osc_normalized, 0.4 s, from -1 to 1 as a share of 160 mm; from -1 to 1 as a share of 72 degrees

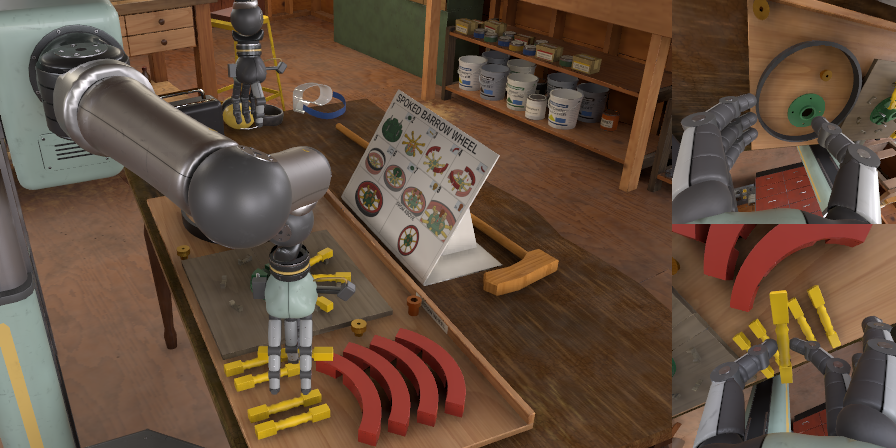R 304 -338 863, 2 -1 -100, -43 -90 1, 12, tips 0 -16 145, 23 89 139, 0 13 146, -23 89 139. L 476 408 958, -7 -23 -97, 6 -97 23, 64, tips 0 42 145, 23 -39 147, 0 -39 147, -23 -39 147. Base. Camera 20 -1168 1587, 34 80 -49, 92 -40 0

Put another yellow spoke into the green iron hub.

[0.198, 0.653, 0.005, 0.009, -0.007, -0.343, 1.00, 0.000, 0.000, 0.000, 0.000, 0.000, 0.000, 0.000, 0.000, 0.000, 0.000, 0.000, 0.000, 0.000, 0.002, -0.001, 0.000, 0.000, 0.000, -0.02, 0.000, 0.000, 0.000, 0.000, 0.000, 0.000, 0.000, 0.000, 0.000, 0.000, 0.000, 0.000, 0.000, 0.000, 0.000]
